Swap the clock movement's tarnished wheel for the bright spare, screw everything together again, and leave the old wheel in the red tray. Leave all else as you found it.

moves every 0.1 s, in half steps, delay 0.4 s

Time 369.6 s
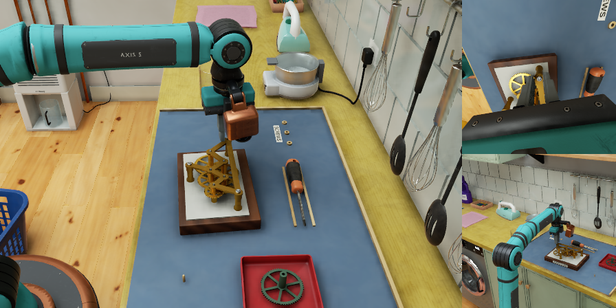C537 R499650462500600500591500542018

R497498499500354500500
R497498499500354500500
R498498498502354500500
R498496498502354500500
R499496497500352500500
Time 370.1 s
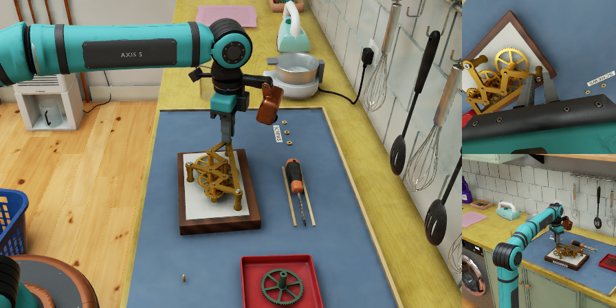C537 R499650462500600500509500600018

R498498499500352500500
R499498499500352500500
R497498500500354500500
R497498499502354499500
R498498498500354500500
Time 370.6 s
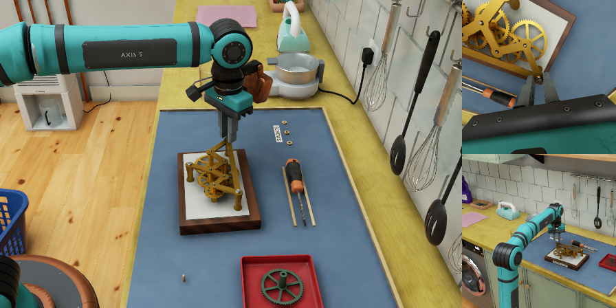C537 R499650462500600500418500558018

R498498498500354500500
R498498498500354500500
R498496499500354500500
R498496499500354500500
R497496500499354501500
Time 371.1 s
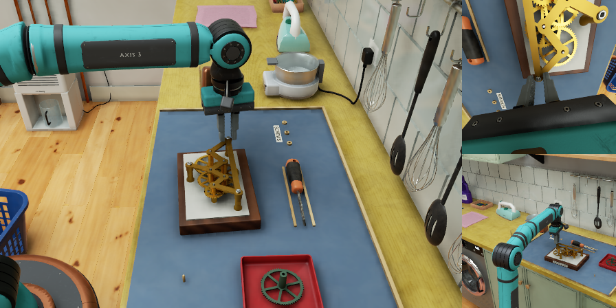C537 R499650462501600500409500458018

R498498501498378501500
R498498501500422500500
hold
R498498498500490500500
hold
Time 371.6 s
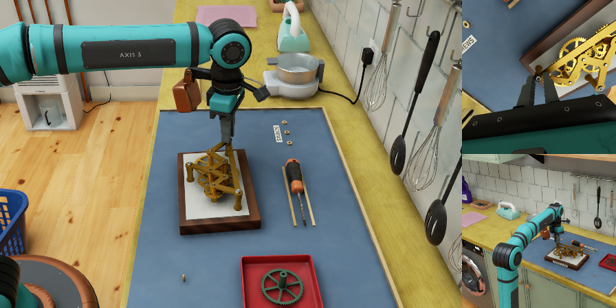C537 R499650462500600500488500401018

hold
R498498498500502500491
hold
hold
hold
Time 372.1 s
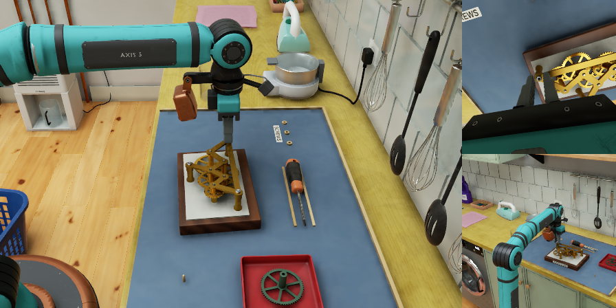C537 R499650462500600500504500400018

R498496500500508500500
R498496500500546500500
R498496500500590500500
R498496500500626500500
R498496498500642500500
R497496499500646500500
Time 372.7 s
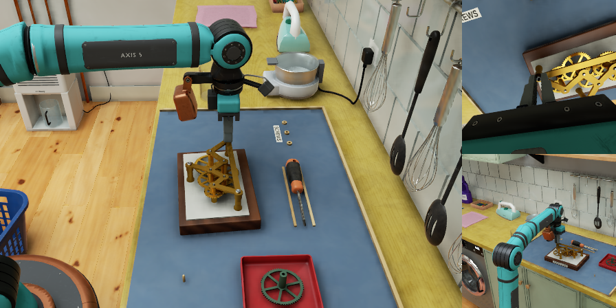C537 R499650462500600500501500400010

R497496499500648500500
R499498499500648500500
R497498498501648498500
R496498499501646498500
R496496497500646500500
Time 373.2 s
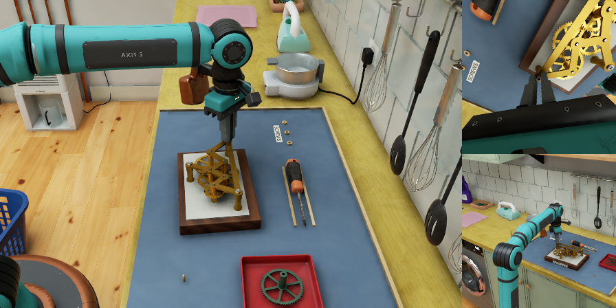C537 R499651462500600500423500436010

R496496498500646500500
R498496499500646500500
R496498497500646500500
R496498498500646500500
R496498499500648500500
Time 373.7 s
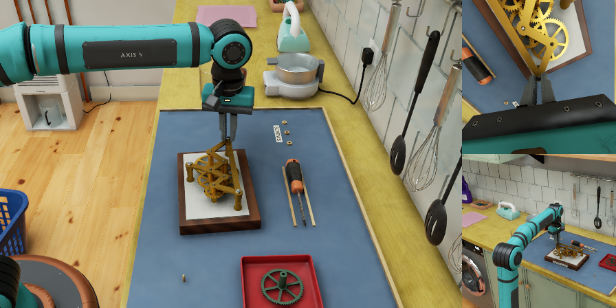C537 R500651462500600500403500525010

R496496498500648500500
R496496499500648500500
R496498500500646500500
R496498499500646500500
R496498500501646502500
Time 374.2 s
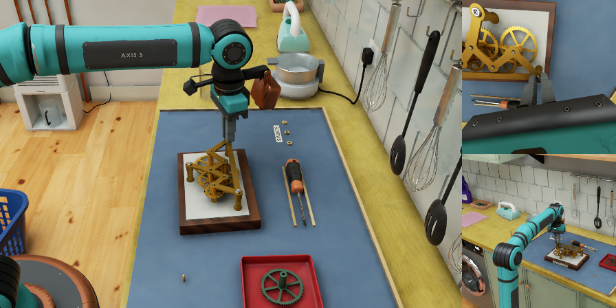C537 R500651462500600500483500599010

R496498500501646502500
R496496499500646503500
R496496499499646502500
R496498500499646502500
R496498499500648500500
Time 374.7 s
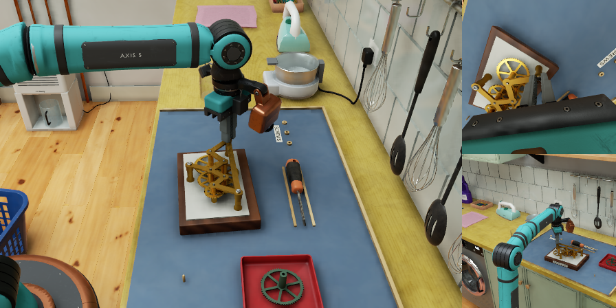C537 R500651462501600501577499564010

R496498500500648500500
R496498501500648502500
R497496499501638502508
R497496500501600502500
hold
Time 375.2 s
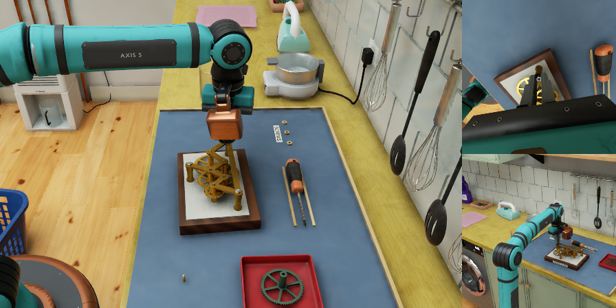C537 R499651462501600500594499466010

hold
R498500499500496500500
R498498499500454500500
R498498499500408500500
R498498499500372500500
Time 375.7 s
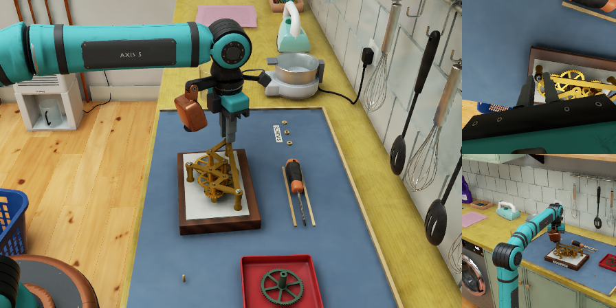C537 R499650462500600500545500411018

R498498499500358500500
R497498500500354500500
R497496499500352500500
R498498499500352500500
R498498498500354498500
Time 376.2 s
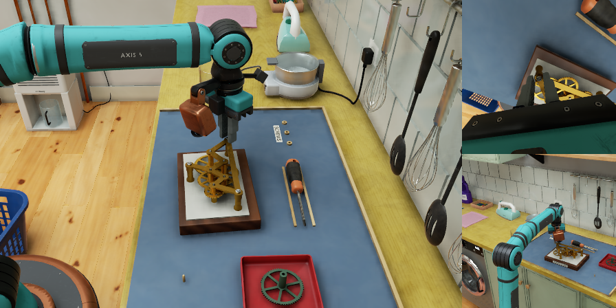C537 R499651462500600500582500443018

R498498500500354498500
R498496499501354498500
R498496499500354500500
R499498499500354500500
R499498498500354500500
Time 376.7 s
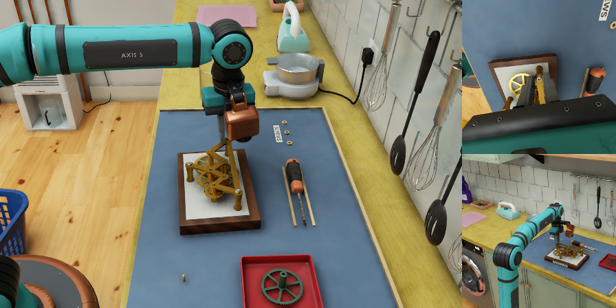C537 R499651462500600500591500542018

R497498499500352500500
R498496498500352500500
R498498498502352500500
R498498500502354500500
R498498499502354501500
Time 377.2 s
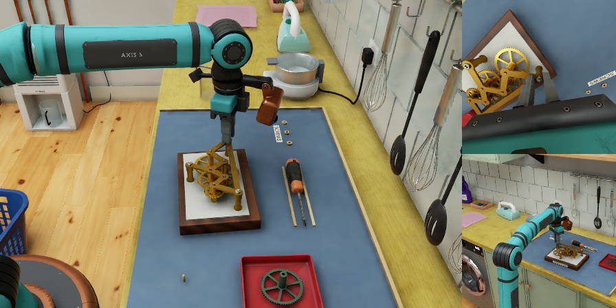C537 R499651462500600500509500600018

R498498499500354500500
R499498498500354500500
R497498499500354500500
R497496499500354500500
R498496498500354500500
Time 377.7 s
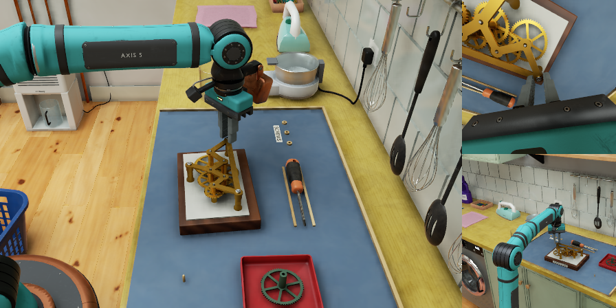C537 R499651462500600500418500558018

R498496498500354500500
R498498499500352500500
R498498499500352500500
R499498499500352500500
R499498498500362500500
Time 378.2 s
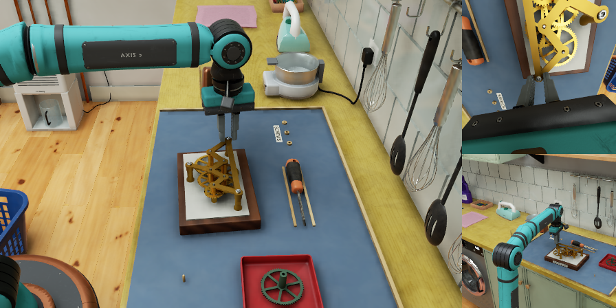C537 R499651462500600500409500459018

R497498499500400500500
hold
hold
hold
hold
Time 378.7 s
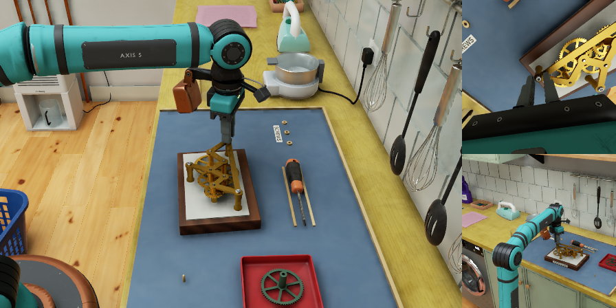C537 R499651462500600500488501401018

R498498500500500500491
hold
hold
hold
R498498498500508500497
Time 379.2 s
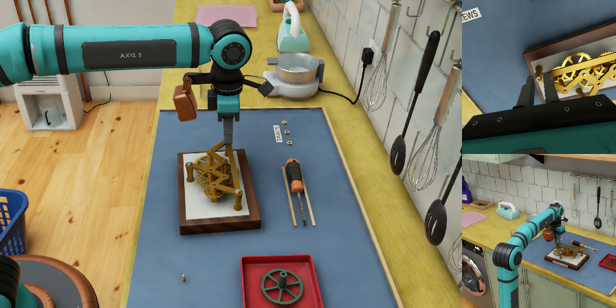C537 R499651462500600500503500400010

R498498498500546500500
R498498498500592500500
R498498498500628500500
R498498498500642500500
R497498499500646500500
R499496498500646500500
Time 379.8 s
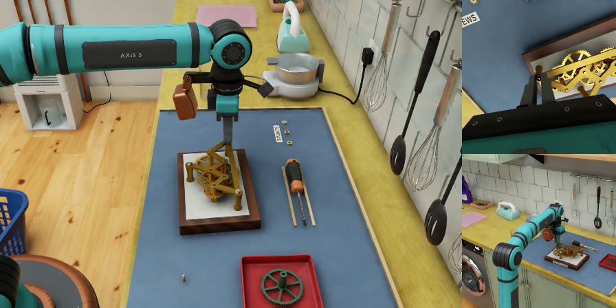C537 R499651462500600500483500401010

R499496499500646500500
R498496499500646500500
R497496497500648500500
R496496497500648500500
R498496498500648500500
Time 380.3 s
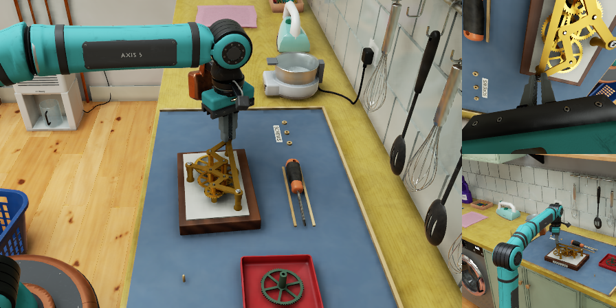C537 R499651462500600500407500463010

R497496497500646500500
R496496497500646500500
R496496498499646498500
R497496497498646499500
R496496498498646499500
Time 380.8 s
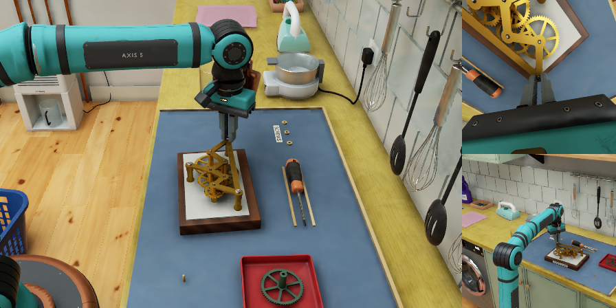C537 R500651462500600500422499562010

R496496499500646500500
R496496498500646500500
R496496499500648500500
R496496499500648500500
R496496500500648500500
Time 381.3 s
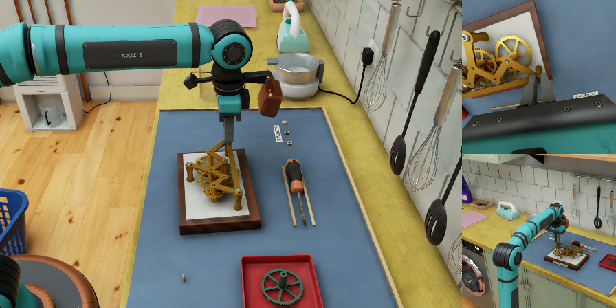C537 R500651462500600500514500599010

R497496500500646500500
R496496499502646501500
R496496500501646503500
R496496499502646502500
R498496500500646502500
